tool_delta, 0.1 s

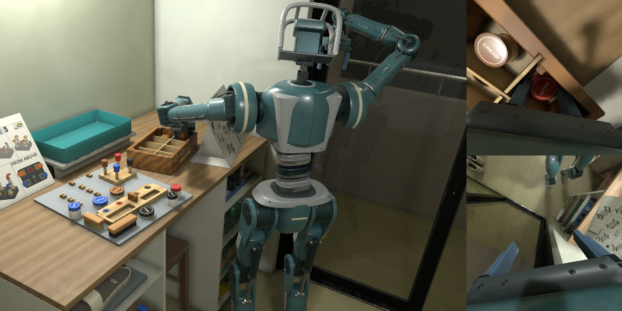R 456 397 1789, 0 100 0, -97 0 -25, 110. L -188 835 1851, 0 100 0, 96 0 28, 52. Base. Camera 869, 3 43 90, 100 -7 0

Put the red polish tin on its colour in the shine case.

R498505500500500498500 L500500502500500500515 B500500500
